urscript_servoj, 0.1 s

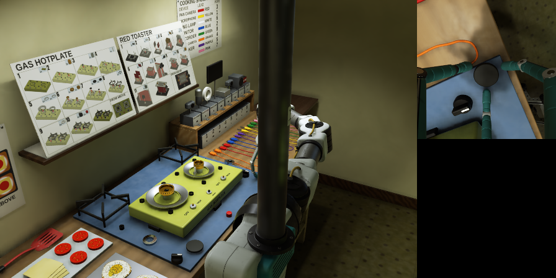R joints 100 88 -108 43 -82 82 9, 349 -824 26, 0 0 -100, -57 82 0, 56, tips 0 -34 199, 30 17 199, -29 17 200. Torso joints 342. Base. Camera -215 536 914, 47 -76 -44, -85 -52 -1
servoj([1.7383, 1.5390, -1.8902, 0.7469, -1.4285, 1.4319, 0.1652])
rq_move(174)
set_thumb([0.000, -0.034, 0.199])
set_index([0.030, 0.017, 0.199])
set_middle([-0.029, 0.017, 0.200])
set_torso([0.342])
set_base([0.000, 0.000, 0.0000])

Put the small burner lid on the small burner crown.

servoj([1.7335, 1.5379, -1.8931, 0.7456, -1.4222, 1.4260, 0.1638])
rq_move(175)
set_thumb([0.000, -0.033, 0.199])
set_index([0.029, 0.017, 0.199])
set_middle([-0.028, 0.016, 0.200])
set_base([0.000, 0.000, -0.0001])
